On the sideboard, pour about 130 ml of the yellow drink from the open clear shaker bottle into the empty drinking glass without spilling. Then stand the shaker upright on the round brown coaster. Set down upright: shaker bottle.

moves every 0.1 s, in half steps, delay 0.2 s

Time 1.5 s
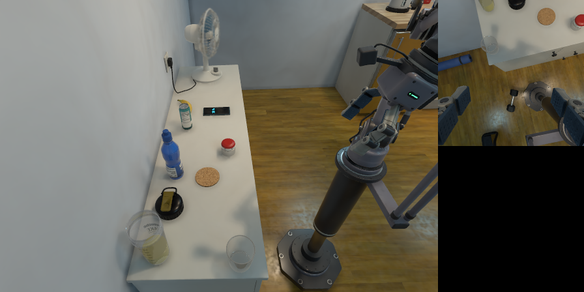C544 R562579342457590505524506597106

hold
R496504499497502500500
R487510499494506500500
R470520498486514501500
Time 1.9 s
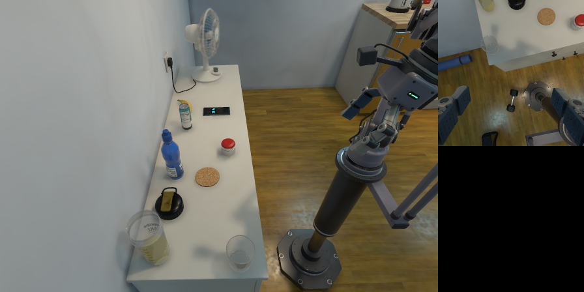C544 R562579342457590504524507597106

R453530496476522500500
R437542495469530499500
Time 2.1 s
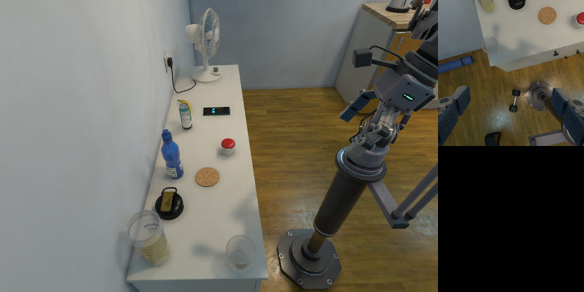C544 R560580342457590503527510596106

R425550495463536499500
R417552494460540500500
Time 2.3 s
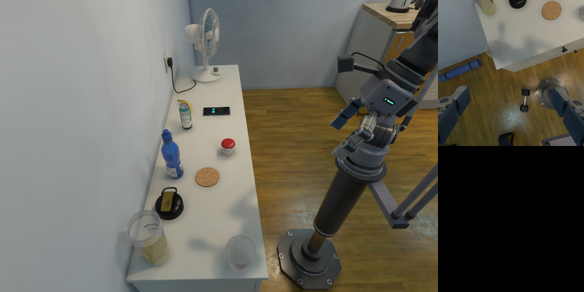C544 R554584341457590498536519591106

R416554495460542500500
R416554495460542497500
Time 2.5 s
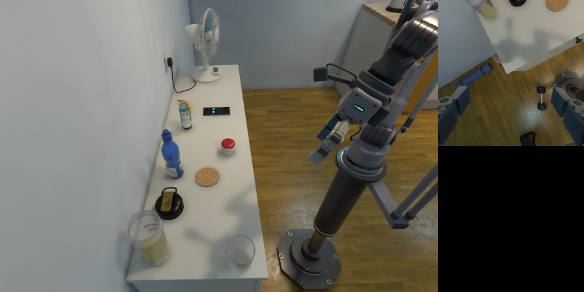C544 R546590341456590491548532582106

R416554495460542497500
R415554497462542498500
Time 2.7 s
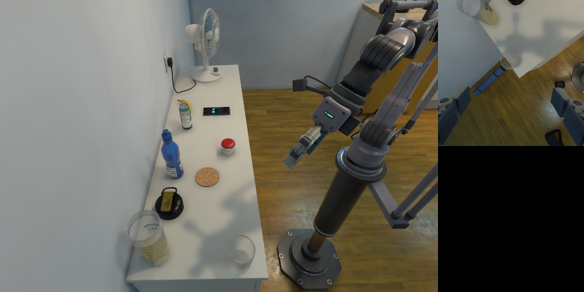C544 R536596340455588485560542567106

R416554498461542495500
R418554497461542495500
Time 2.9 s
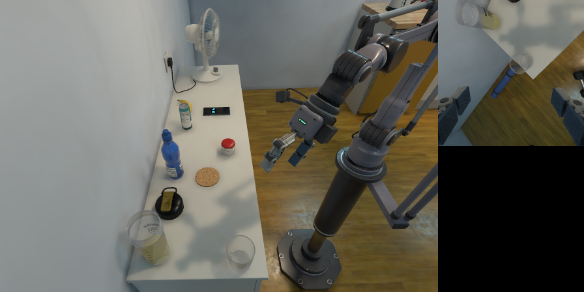C544 R527602340453586479570550550106

R418554497461542495500
R418552497461542495500
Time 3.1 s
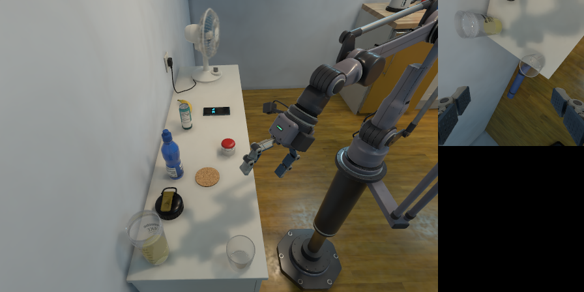C544 R518608340451583474578555531106

R419550498461542493500
R422550498463542491500
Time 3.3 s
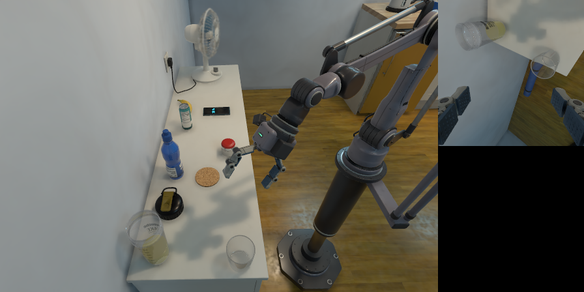C544 R509614339448580470582556510106

R422550498463542491500
R425548498463542491500
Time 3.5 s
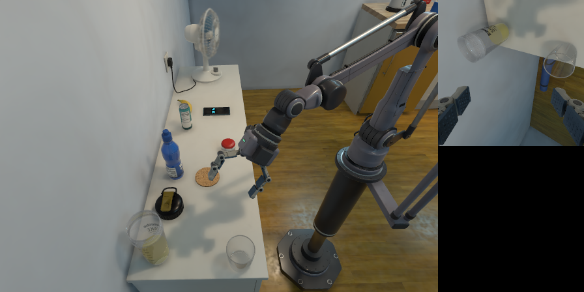C544 R501619339446577467584554488106

R426548499463542491500
R430546497463542491500
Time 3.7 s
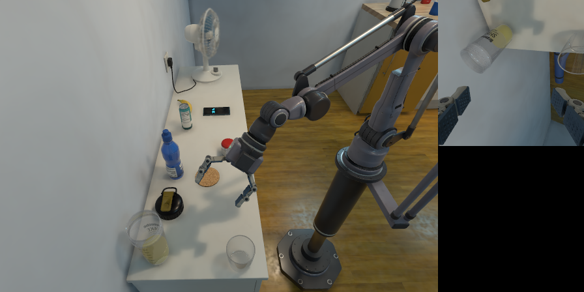C544 R492624339443574465582548468106

R430544497463542491500
R436542497462540488500
